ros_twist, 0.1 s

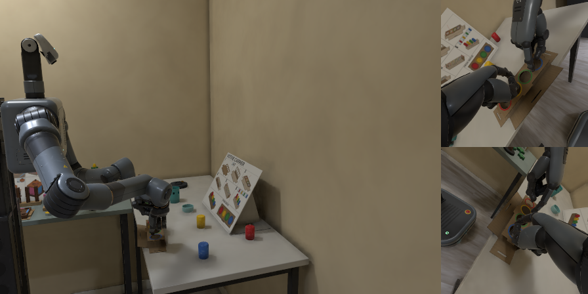R 435 -174 49, 0 -15 -99, 11 98 -15, 0, tips 35 78 94, 30 111 120, 6 41 65, -13 37 59. L 405 -19 78, -12 7 -99, -90 42 14, 0, tips 35 -77 95, 29 -110 120, 6 -41 65, -13 -38 59. Base. Camera 233 -1392 622, 35 92 -18, 93 -36 -1

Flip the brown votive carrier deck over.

right_twist: {linear: {x: 0.000, y: 0.000, z: 0.000}, angular: {x: 0.00, y: 0.00, z: 0.00}}
right_gripper: {position: 0.000}
right_thumb: {thumb_x: 0.000, thumb_y: 0.000, thumb_z: 0.000}
right_index: {index_x: 0.001, index_y: -0.014, index_z: 0.003}
right_middle: {middle_x: 0.000, middle_y: 0.000, middle_z: 0.000}
right_ring: {ring_x: 0.000, ring_y: 0.000, ring_z: 0.000}
left_twist: {linear: {x: 0.101, y: 0.014, z: 0.021}, angular: {x: 0.12, y: 0.49, z: 0.41}}
left_gripper: {position: 0.000}
left_thumb: {thumb_x: 0.000, thumb_y: 0.000, thumb_z: 0.000}
left_index: {index_x: 0.000, index_y: 0.000, index_z: 0.000}
left_middle: {middle_x: 0.000, middle_y: 0.000, middle_z: 0.000}
left_ring: {ring_x: 0.000, ring_y: 0.000, ring_z: 0.000}
cmd_vel: {linear: {x: 0.000, y: 0.000}, angular: {z: 0.00}}
